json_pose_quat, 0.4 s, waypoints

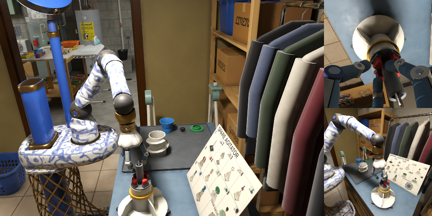R 359 -423 204, 9 -14 -99, 71 -69 16, 28, tips 0 -23 146, 19 11 146, -19 11 146. Base. Camera 457 -1264 803, 2 92 -39, 100 -4 -4
{"arm": {"position": [0.359, -0.423, 0.204], "rotation": [0.083, 0.919, 0.385, 0.012], "gripper": 0.028, "thumb": [0.000, -0.023, 0.146], "index": [0.019, 0.011, 0.146], "middle": [-0.019, 0.011, 0.146]}, "base": [0.000, 0.000, 0.000]}

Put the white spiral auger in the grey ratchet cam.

{"arm": {"position": [0.343, -0.333, 0.200], "rotation": [0.059, 0.857, 0.513, -0.003], "gripper": 0.081, "thumb": [0.000, -0.051, 0.146], "index": [0.044, 0.026, 0.146], "middle": [-0.044, 0.026, 0.146]}}
